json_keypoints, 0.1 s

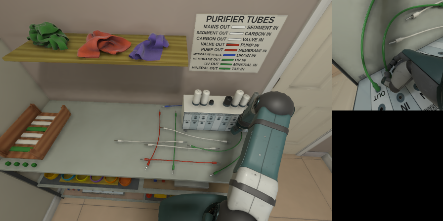R 608 -308 880, 45 -70 -55, 2 63 -78, 0, tips 18 37 105, 20 54 107, 6 43 71. Base. Head 2 48. Camera 19 175 1710, 67 2 -74, 4 -100 0
{"arm": {"points": [554.3, -223.7, 946.2, 608.1, -314.0, 887.5, 608.5, -301.5, 871.9], "thumb": [18.0, 37.2, 105.2], "index": [19.6, 53.6, 107.2], "middle": [6.0, 43.2, 71.2]}, "base": [0.0, 0.0, 0.000], "head": [0.036, 0.839]}

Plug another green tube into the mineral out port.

{"arm": {"points": [554.4, -224.1, 946.0, 608.2, -314.5, 887.4, 608.5, -302.0, 871.8], "thumb": [19.4, 51.1, 97.8], "index": [22.1, 39.7, 98.8], "middle": [6.0, 43.2, 69.0]}}
